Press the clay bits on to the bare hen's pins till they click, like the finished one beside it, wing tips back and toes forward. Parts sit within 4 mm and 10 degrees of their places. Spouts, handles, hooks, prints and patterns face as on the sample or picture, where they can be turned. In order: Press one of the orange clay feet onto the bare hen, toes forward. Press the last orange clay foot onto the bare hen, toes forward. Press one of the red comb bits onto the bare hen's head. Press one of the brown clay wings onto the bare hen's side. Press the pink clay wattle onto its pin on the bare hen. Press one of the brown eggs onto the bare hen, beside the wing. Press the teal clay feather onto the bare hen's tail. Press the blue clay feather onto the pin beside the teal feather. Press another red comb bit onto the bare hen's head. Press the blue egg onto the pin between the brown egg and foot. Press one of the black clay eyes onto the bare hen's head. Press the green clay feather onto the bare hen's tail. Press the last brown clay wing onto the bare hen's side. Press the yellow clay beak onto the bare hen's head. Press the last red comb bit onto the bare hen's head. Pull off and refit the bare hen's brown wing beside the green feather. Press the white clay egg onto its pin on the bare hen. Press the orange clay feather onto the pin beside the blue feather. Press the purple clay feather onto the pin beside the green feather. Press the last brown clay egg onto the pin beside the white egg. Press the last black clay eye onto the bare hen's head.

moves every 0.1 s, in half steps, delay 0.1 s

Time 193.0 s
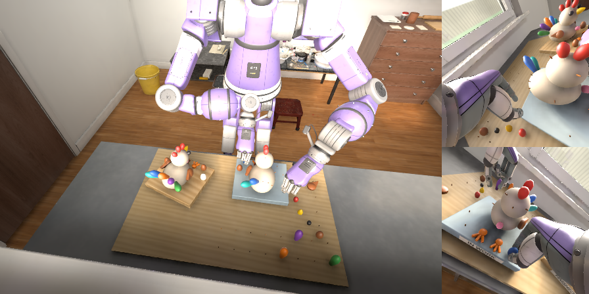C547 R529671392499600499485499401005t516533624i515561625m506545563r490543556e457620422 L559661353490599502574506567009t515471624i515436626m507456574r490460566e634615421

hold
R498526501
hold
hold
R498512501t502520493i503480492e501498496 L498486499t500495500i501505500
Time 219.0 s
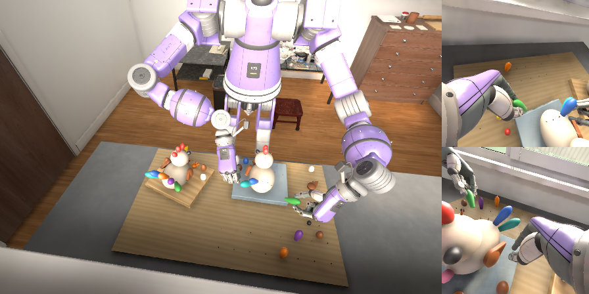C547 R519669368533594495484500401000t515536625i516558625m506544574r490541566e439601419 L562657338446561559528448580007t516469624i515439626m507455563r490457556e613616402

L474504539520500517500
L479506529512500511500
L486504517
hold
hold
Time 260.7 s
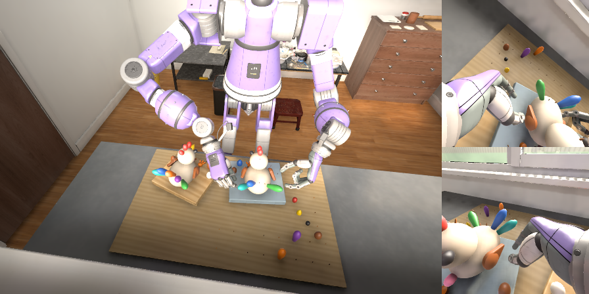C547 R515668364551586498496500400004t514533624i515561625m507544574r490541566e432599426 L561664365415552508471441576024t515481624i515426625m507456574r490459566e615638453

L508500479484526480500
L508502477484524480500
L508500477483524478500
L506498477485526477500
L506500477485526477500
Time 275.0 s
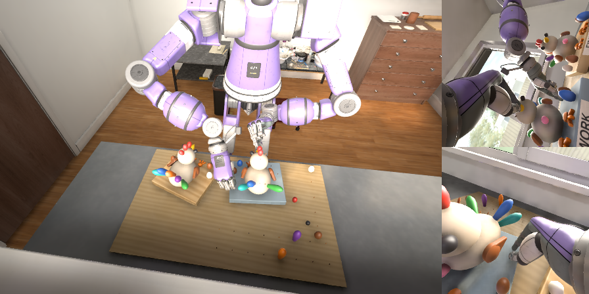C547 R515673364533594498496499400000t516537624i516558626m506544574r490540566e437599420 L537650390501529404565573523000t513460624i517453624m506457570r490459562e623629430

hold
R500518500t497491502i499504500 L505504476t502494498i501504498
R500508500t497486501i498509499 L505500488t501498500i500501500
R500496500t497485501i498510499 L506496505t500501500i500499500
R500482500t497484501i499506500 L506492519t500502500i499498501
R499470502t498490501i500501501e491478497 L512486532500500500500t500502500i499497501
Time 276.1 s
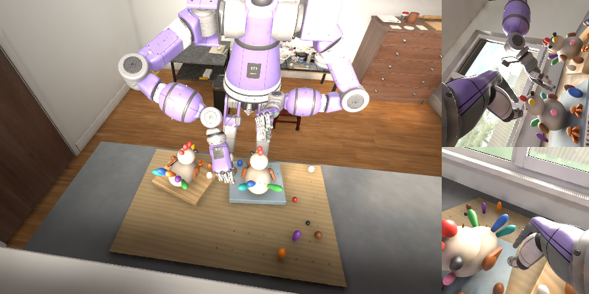C547 R514661364533594498495500400010t515529624i515565626m506544574r490540566e433592419 L546643393504547412562568539016t515477625i515434626m506457573r490460565e633623432

R500498500 L536496437537494506500t501506500i500492500r500500501e536450466
L531502437535494506500t500500499
L530506433535494504500t500499500
L530506433535494504500
L532506432537494506500
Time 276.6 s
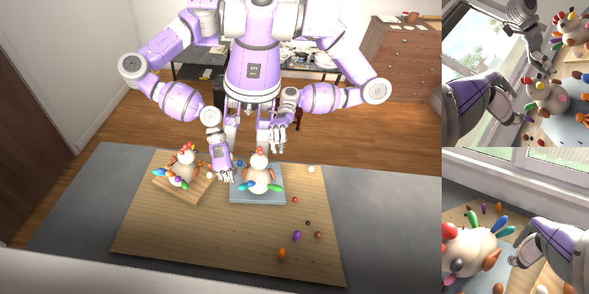C547 R514661364533594498495500400010t515529624i515565626m506544574r490540566e433592419 L553644378505570429557556560025t515481624i515426626m506457574r490460566e640613426

L534506438537494506500
L533506442537494504500
L534512444537494504500
L533518451537494506500
L532530453537492506500e509462481
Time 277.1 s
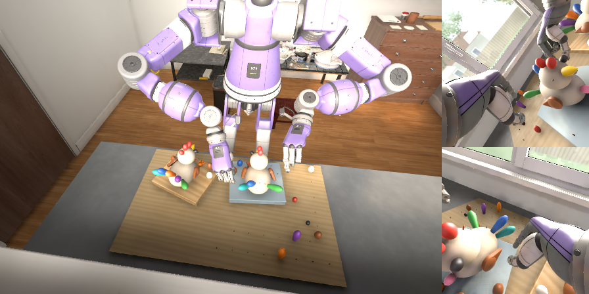C547 R514661364533594498495500400010t515529624i515565626m506544574r490540566e433592419 L562647364505589455552536578025t515481625i515426626m506457574r490460566e645600420

L527538459535494506500
L524550460537494506500
L521556465537494506500
L516558470535494504500
L512558478533494505500
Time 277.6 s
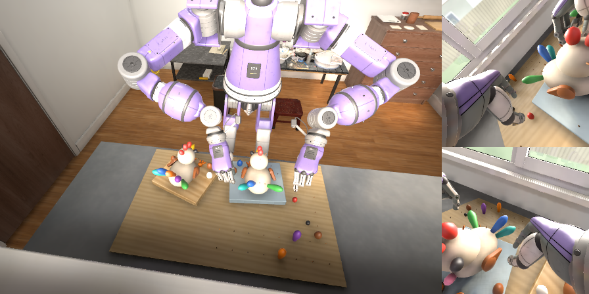C547 R514661364533594498495500400010t515529624i515565626m506544574r490540566e433592419 L568659355502599486546512588025t515481625i515426626m506457574r490460566e645594415

L509552487524496503500
L504542493513498502500
L502524499
hold
hold
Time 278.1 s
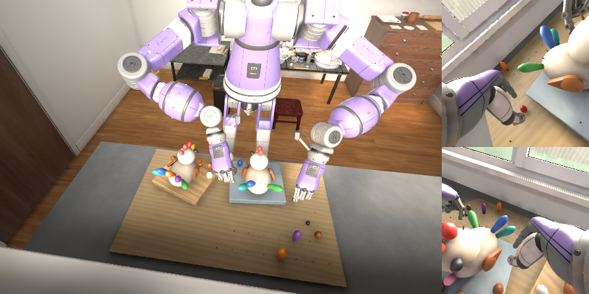C547 R514661364533594498495500400010t515529624i515565626m506544574r490540566e433592419 L569669353500600500543500590025t515481625i515426626m506457574r490460566e642597412

hold
L500516500t500497500i500504500
L502530499t500494500i500506500
L502536499i500506500
L501532498t500495500i500506500
L498522501t500495500i500506500
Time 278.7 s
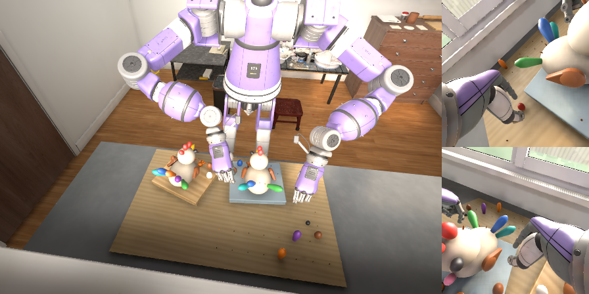C547 R514661364533594498495500400010t515529624i515565626m506544574r490540566e433592419 L570674352500600500543500590017t515477625i516431626m506457574r490460566e641599412

L500512500t500495500i500507500
L500504500t500495500i500507500
Lt500495500i501507500
Lt500495500i501507500
Lt500497499i501504499
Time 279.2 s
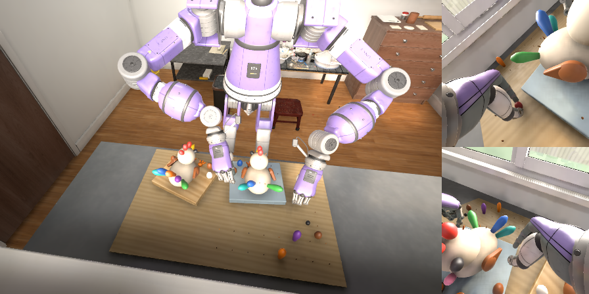C547 R514661364533594498495500400010t515529624i515565626m506544574r490540566e433592419 L570677352500600500543500590006t515470625i516441626m506457574r490460566e640600412

Lt500492497i501509496m500500499r500500499
Lt501486495i502514494m500500497r500500497
L500498500t502484495i502515494
L500492500i502514495m500500497r500500497
L500484500m500500497r500500497
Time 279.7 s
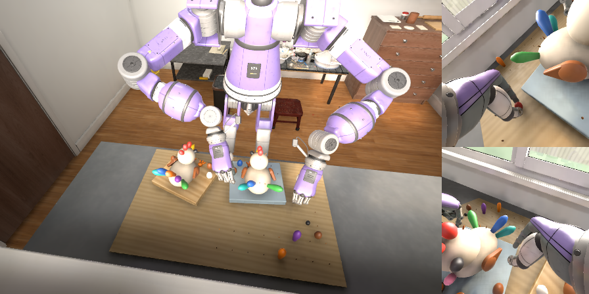C547 R514661364533594498495500400010t515529624i515565626m506544574r490540566e433592419 L570677352500600500543500590004t515469624i516443625m506456572r490460564e640600412

L498472501502502499500m500500497r500500497
L496460501504504499500
L492442500511512503500m500500497r500499497e510458485
L486428502518522505500
L484418501521526506500
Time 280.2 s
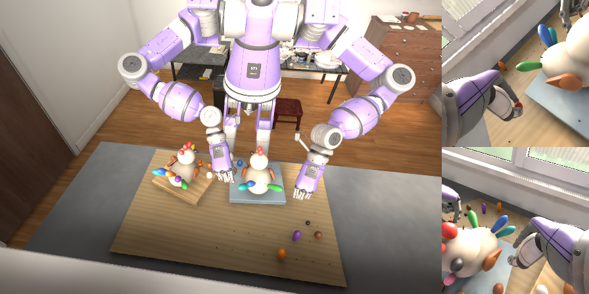C547 R514661364533594498495500400010t515529624i515565626m506544574r490540566e433592419 L569668353499600504547497588004t515469624i516443626m506456568r490459559e641595411

L476418505523528508500m500500497r500499498
L469420507523528508500
L458428512523528508500
L443444519525528507500m500499498r500499499
L428460525525530507500
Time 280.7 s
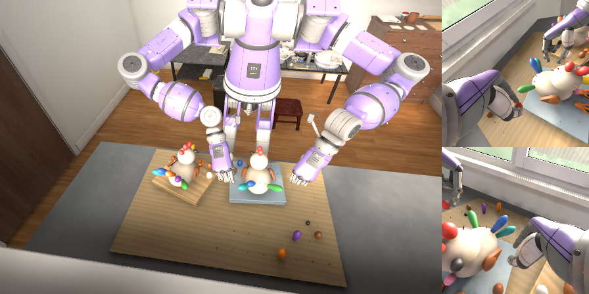C547 R514661364533594498495500400010t515529624i515565626m506544574r490540566e433592419 L561647356497597525569484571004t515469624i516443626m506456564r490458556e638585402

L420476526524530505500e444502450
L420482526523528506500
L426476526523526506500
L435472527521524506500
L453484524516518506500
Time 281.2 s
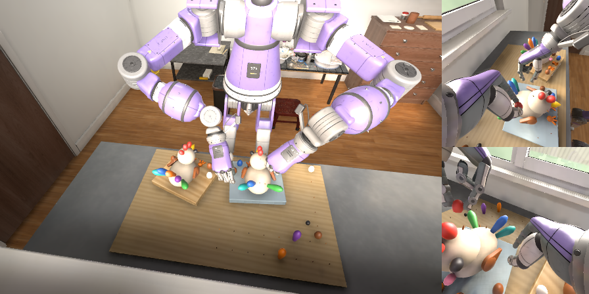C547 R514661364533594498495500400010t515529624i515565626m506544574r490540566e433592419 L543640362500590543583476550004t515469624i516443626m506455563r490457556e626586393

L475504522509510503500
L492512515504504501500
hold
hold
hold
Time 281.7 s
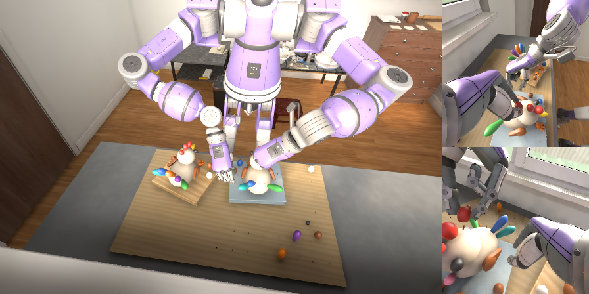C547 R514661364533594498495500400010t515529624i515565626m506544574r490540566e433592419 L537639367502587550588475540004t515469624i516443626m506455563r490457556e621588390

L498502499498500501500
L496506499496500499500
L496506501496500499500
L499506502
L501506504
L501506504
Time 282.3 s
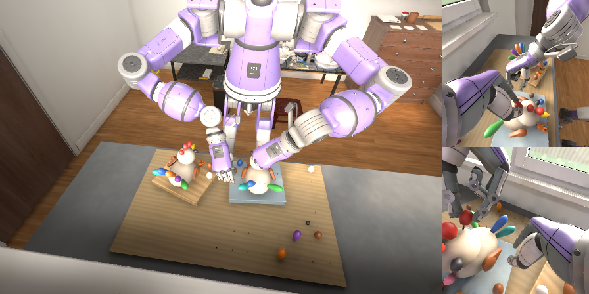C547 R514661364533594498495500400010t515529624i515565626m506544574r490540566e433592419 L536641367502588548588475540004t515469624i516443626m506455563r490457556e621589390

L501506504
L501506502
L501504502
hold
hold
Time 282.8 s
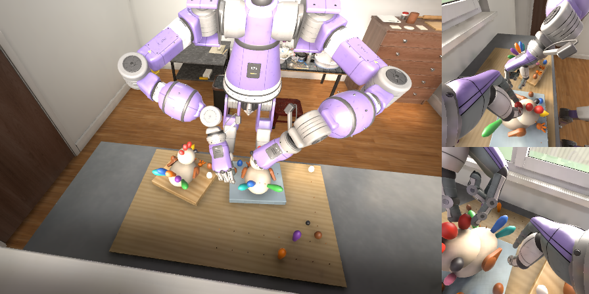C547 R514661364533594498495500400010t515529624i515565626m506544574r490540566e433592419 L536642368502588548588476540004t515469624i516443626m506455563r490457556e621589390

hold
L500502500t504477492i504522491m500500501r500500501
L499504502t505468486i506530484
L499508504t505467485i506531483
L500510506t505466485i506532483
L501514510t505467485m500500499r500500499
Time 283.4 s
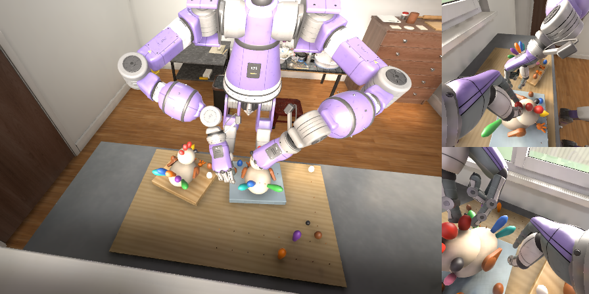C547 R514661364533594498495500400010t515529624i515565626m506544574r490540566e433592419 L536642368502588548588476541003t516468624i516444625m507455563r490457556e621590391

L501518512
L500522513
L500524515
Lt503466485i506532482
hold
hold
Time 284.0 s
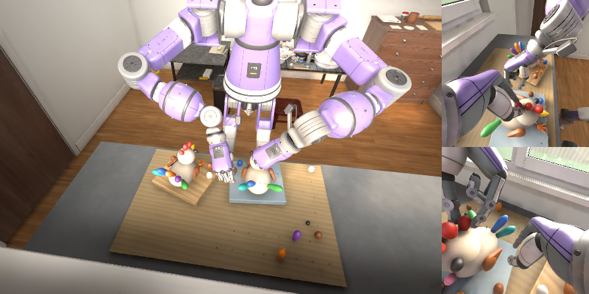C547 R514661364533594498495500400010t515529624i515565626m506544574r490540566e433592419 L536643368502588547588477541004t515468624i516444625m507455563r490457556e622590391

Rt500503500i501494500 L500510506t502482494i503517493
L500498500t501500500i499500500
Rt500503500i500495500 L500484494t500501500i499499500
Rt500504500i500498500 L502472487502496499500t500501500i499499500e500480494
L504468484508486500500t500502500i500499500
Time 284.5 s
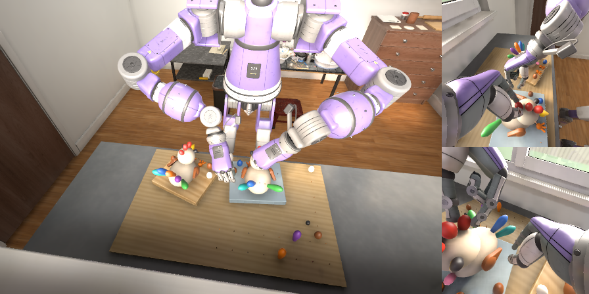C547 R514661364533594498495500400004t515532624i516559626m506544574r490540566e433592420 L536642368503588548588475540006t515470624i516442626m507455563r490457556e621590390

R500498500t500505499i501493498r500500499 L507478490516476499500t500505500i499494500m500500502r500501502
R502488499500498500500t500501500i500499500r500499500 L508480493519470501500t500509500i499488500m500503504r500502506
R504474499499494502500i500501500 L512482497521468500500t500512500i499484500m500500505r500502508
R512470499497482503500 L515484502521468500500t500507500m500502505
R520472498495472506500 L518486505521468500500m500500506r500501504
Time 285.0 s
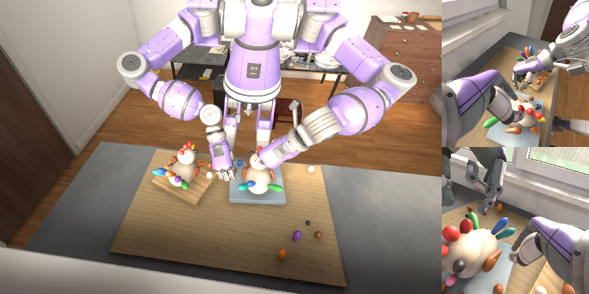C547 R514658364533594498497499400000t515536624i516556625m506544574r490540566e433591419 L537635366492581558578469554020t515479624i515431626m507457566r490459561e623586391

R529478498493466506500r500501500e508468477 L520488505521468500500m500500506
R533480499493464506500 L522492504520470498500r500500502
R532482497493464506500 L525496507520468498500
R532482497493464506500 L523496508519468501500
R534486496493464506500 L526500509521468500500
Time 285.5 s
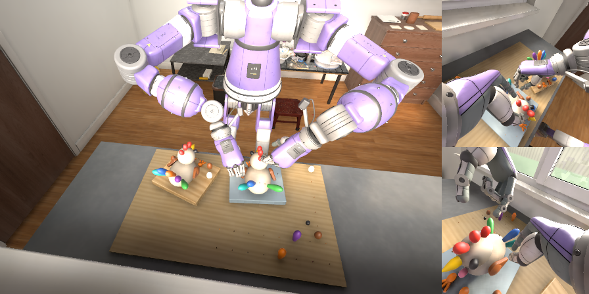C547 R521652364528596502526494403000t515536624i516557625m506544574r490540566e435583414 L542632367474570567561458567026t515482624i515424626m507457574r490460566e631586395

R537486498493464506500 L526502509521470500500
R535488498493466506500 L526504509521470500500e530490524
R533490499493468506500 L523506508521468500500
R526498496495476504500 L523512508520468498500
R518506499499484502500 L521516508520468498500
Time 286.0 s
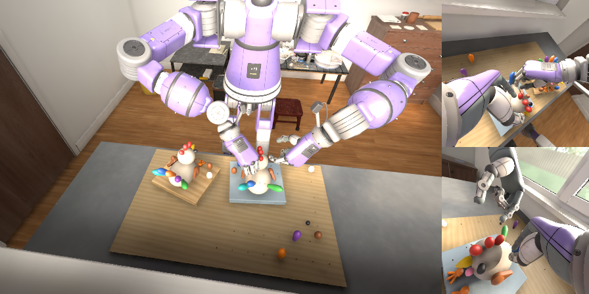C547 R530649363521598503554491416000t515536624i516557625m506544574r490540566e441576407 L548632370455557569541445573026t515482624i515424626m507457574r490460566e638584402

R508506500501492502500 L519520507519470501500
R504502499 L517520508521468500500
L514522506521468500500
L512524505520468498500
L512524505518470499500
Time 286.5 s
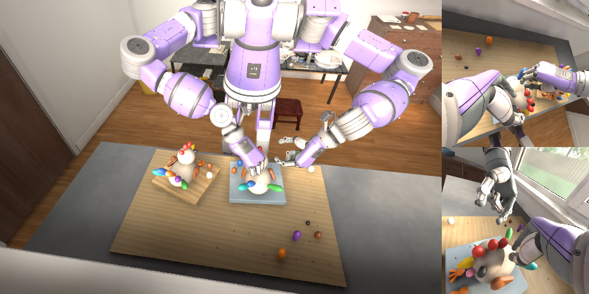C547 R532650363519598504561491421000t515536624i516557625m506544574r490540566e443574405 L552636371436545562520432570026t515482624i515424626m507457574r490460566e644585408

L510524505521470500500
L510524505521468500500
L508524506521468500500
L508524506518468499500
L506524505518468499500
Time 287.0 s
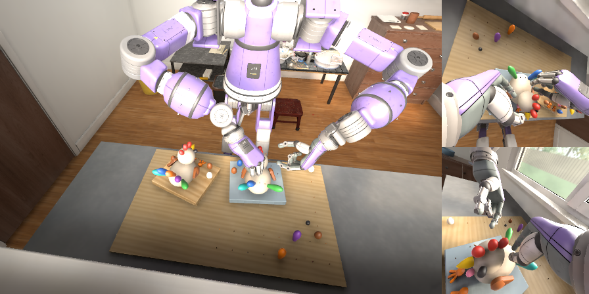C547 R532650363520598504561491421000t515536624i516557625m506544574r490540566e443574405 L554642372419534548500419558026t515482624i515424626m507457574r490460566e647585413

L506526505520468498500
L506524505521470500500
L506524505521468500500
L506524505521468500500
L504524505518470499500
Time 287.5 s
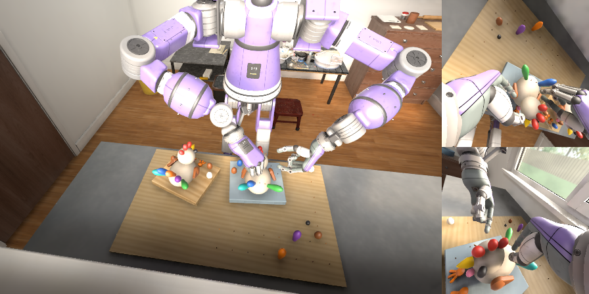C547 R532650363520598504561491421000t515536624i516557625m506544574r490540566e443574405 L555648373409528530486410542026t515482624i515424626m507457574r490460566e649586416

L504526507520468498500e503496503
L504524505521468500500
L504522505521468500500
L502524506520468498500
L502524506518468499500
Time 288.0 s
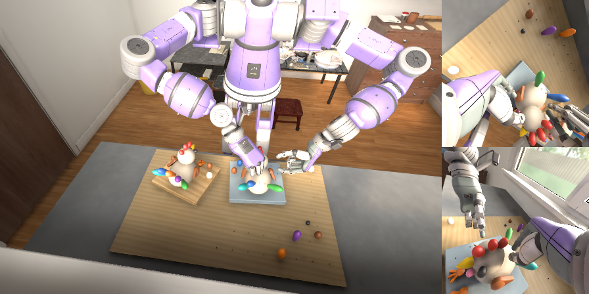C547 R532650363520598504560491421000t515536624i516557625m506544574r490540566e443574405 L555654373404525509477405520026t515482624i515424626m507457574r490460566e649586417

L502524506521468500500
L501522504521470500500
L499522504521470500500
L499520504518472499500
L497518503515476500500
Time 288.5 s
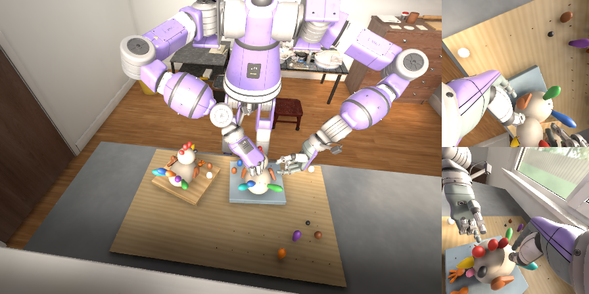C547 R532650363520598504561491421000t515536624i516557625m506544574r490540566e443574405 L556660374405526484475403494026t515482624i515424626m507457574r490460566e649589418

L496514501510484499500
hold
L499502498502496499500
hold
hold
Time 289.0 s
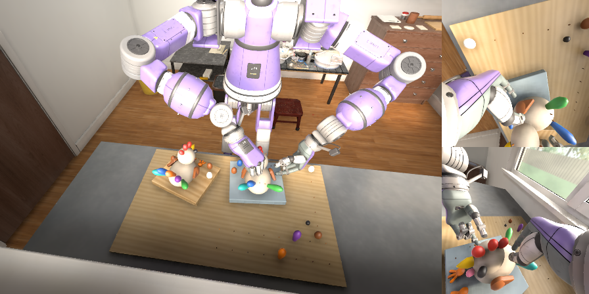C547 R532650363520598504561491421000t515536624i516557625m506544574r490540566e443574405 L555663374407528476475404485026t515482624i515424626m507457574r490460566e648590417

L493502498
L486504496
L482506495
L482506497
L482504497
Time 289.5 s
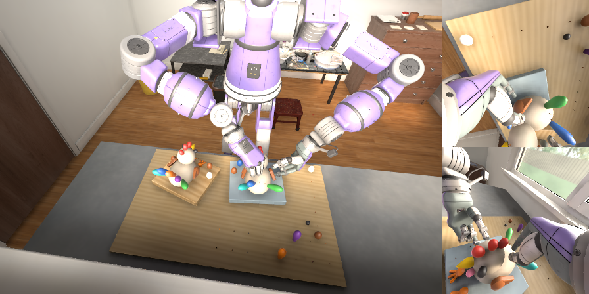C547 R532650363520598504560491421000t515536624i516557625m506544574r490540566e443574405 L553663373407528476476404485026t515482624i515424626m507457574r490460566e647591416

L482504497502500499500
hold
hold
hold
R501514502e502506499 Lt500497500i500504500
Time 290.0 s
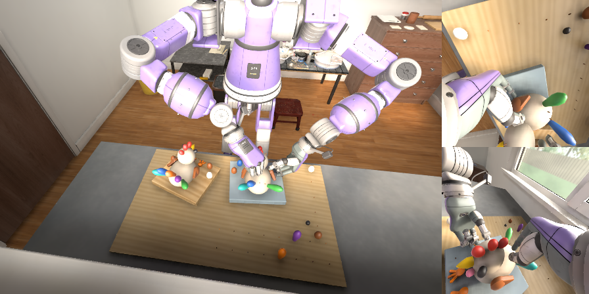C547 R532650363520598504561491421000t515536624i516557625m506544574r490540566e443574405 L550664372407528476475404484026t515482624i515424626m507457574r490460566e645593414

R501526502e504516501 Lt500495500i500506500
R501528502e502520501 Li500506500
R500518500e501514502 Lt500496500i500506500
R500516500e500512500 Lt500496500i500507499
R498512501e501508502 Li500504499
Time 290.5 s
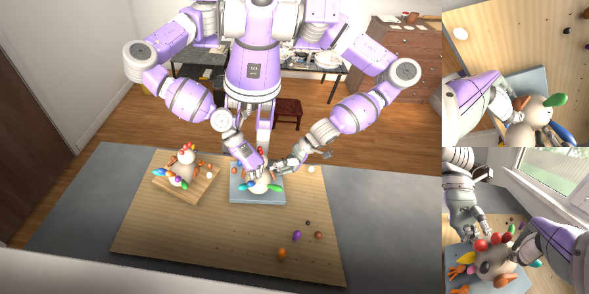C547 R532654363520598504561491421000t515535624i516557625m506544574r490540566e444578405 L550664372407528476475404484017t515476624i515431626m507457574r490460566e645593414

R498516501e501510502 Lt500501500i500503499
R500518500i499501500e501512502 Lt501480494i503522493m500500499r500500499
R500518500500500500500e502512499 Lt505461483i508541480m500500497r500500497
Ri500499500 Lt507449470i512551466
Rt500507498i501493498m500500499r500500499 Lt507450471i511550467m500500497r500500497
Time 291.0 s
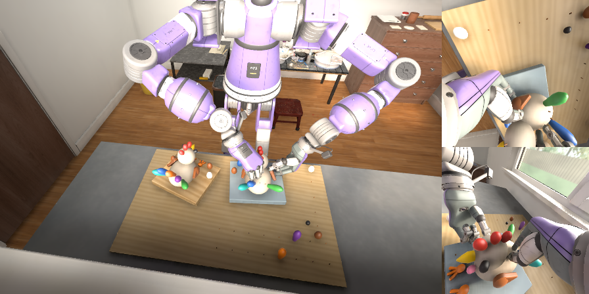C547 R532655363520598504561491421000t516536624i516558625m506544574r490540566e444578405 L549664373407528476475404485013t515473624i515434625m507456572r490460564e645593414

Rt500513496i502486495m500500497r500500497 Lt506456477i510546473m500500497r500500497
Rt501517494i503483493 L506502498t506460480m500500497r500500497
Rt502514495i503485494m500500497r500500497 L513500500t506456476i511551469m500500497r500500497
Rt502507497i502490496m500500497r500500497 L520498503t507453472i512553466m500500497r500499497
Rt502506498i502492497m500500497 L521498502t507454473m500500497r500499497
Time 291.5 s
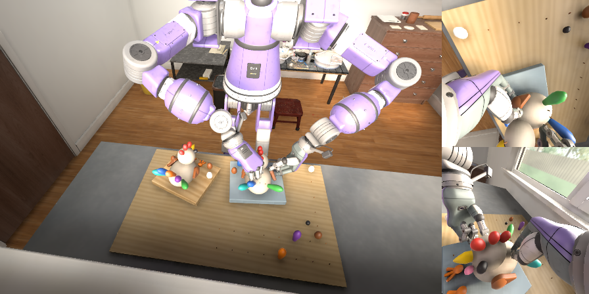C547 R532655362521598503561490421000t515543622i517553624m506544571r490541562e444578405 L550664373407527477476404485011t515470623i515431625m507456567r490460559e645593414

Rt501505498i501492497m500500497r500500497 Lm500500497
Rt501504499i500493498m500500497 L520500503r500499498
Ri500494498m500500497r500501497 Lm500499498
Rt501503499i500495498m500500497
Rt501501500i500497499m500500497r500501498
Rt501498501i500499500m500501499r500501499
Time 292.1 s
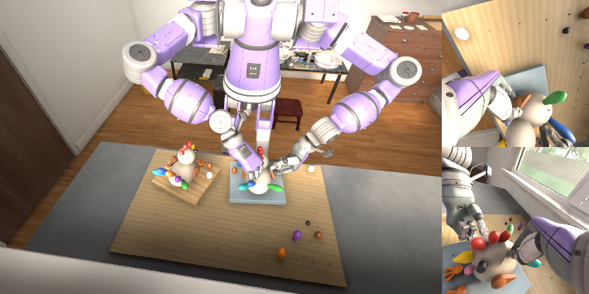C547 R532655362521598503560490421000t514542622i517553624m506544564r490542557e444578405 L550663373407527477476404485011t514469623i514430625m507455563r490458556e646593415

Ri500500501m500500501r500501501
Rt501498501m500500502r500500502
Rt501498501i500501500m500499503r500499503 L519502501
Ri500502500m500499503 L521502500
Rt501498501i500503500m500500503r500499502 Lt508456474i513556465r500499500
Rm500500503r500499502 L519502501
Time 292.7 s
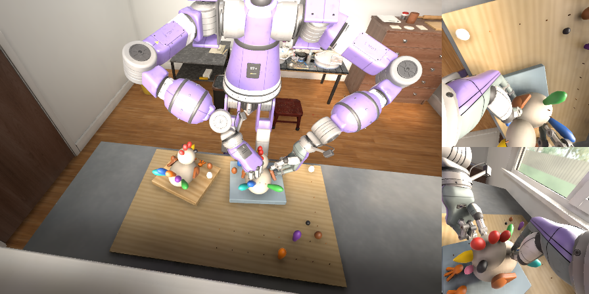C547 R532655362521598503560490421000t514541623i517553624m506544567r490541560e444578405 L551663373407527477476404485010t514468623i514430625m507455563r490458556e646592415

Rt501497501r500500502 L504502499t507464477i510545472
Rt502499500i500499500 Lt506472481
Rt502503499i500496499m500500499r500500499 Lt500513507i498490504m499501512r500503510
Rt502505499i501493498m500500497r500500497 Lt501509507i498492504
Rt502507498 Lt501505505i498494504
